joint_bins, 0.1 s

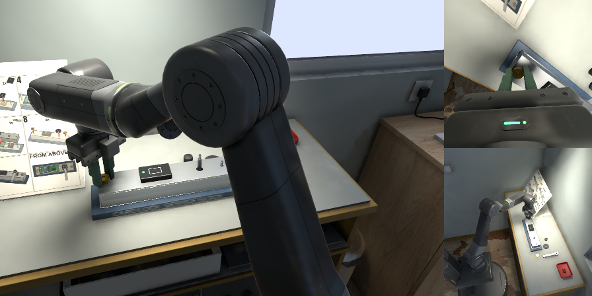R joints -36 39 63 0 77 -4, 563 288 87, 0 0 -100, 65 -76 0, 23. Torso joints 333. Base. Camera -51 255 587, 76 -29 -58, -31 -95 7

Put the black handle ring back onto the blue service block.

128 128 128 128 128 173 0 128 128 128 128
